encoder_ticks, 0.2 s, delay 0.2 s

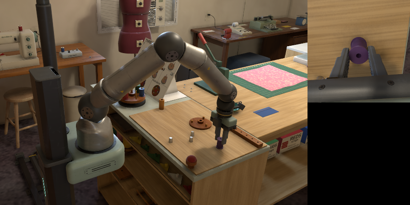R joints 47 43 34 100 -31 47 1, 532 -203 50, 0 0 -100, 0 -100 0, 30. Torso joints 564. Base. Camera -342 -1039 786, 48 76 -44, 85 -52 3
2588,2533,2439,3186,1693,2586,2064,30,564,0,0,2048

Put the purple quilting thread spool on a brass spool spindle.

2578,2483,2457,3215,1719,2602,2081,0,564,0,0,2048
